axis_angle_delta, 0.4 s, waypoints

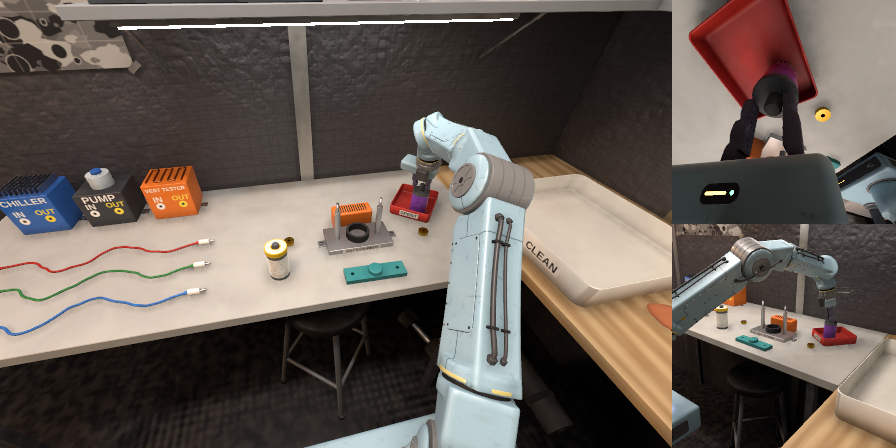R 705 -264 946, 17 -20 -97, -78 -62 -1, 29. Base. Head -12 40. Camera 23 167 1425, 75 -16 -64, -21 -98 0

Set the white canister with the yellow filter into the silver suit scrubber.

position: -0.6 0.7 5.0; rotation: 0.36 0.07 -0.93 1.6
head: -0.1 0.0
